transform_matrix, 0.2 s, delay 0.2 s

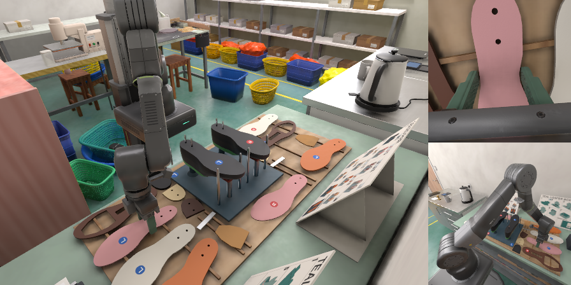R 483 -361 28, 0 0 -100, 100 -9 0, 56. Base. Camera 997 -575 650, -59 58 -56, 71 70 -3
matrix: 0.091 0.996 -0.004 0.483 0.996 -0.091 0.000 -0.361 0.000 -0.004 -1.000 0.028; gripper: 0.056
base: 0.000 0.000 0.000

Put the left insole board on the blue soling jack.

matrix: 0.091 0.996 -0.004 0.483 0.996 -0.091 0.000 -0.360 0.000 -0.004 -1.000 0.031; gripper: 0.053
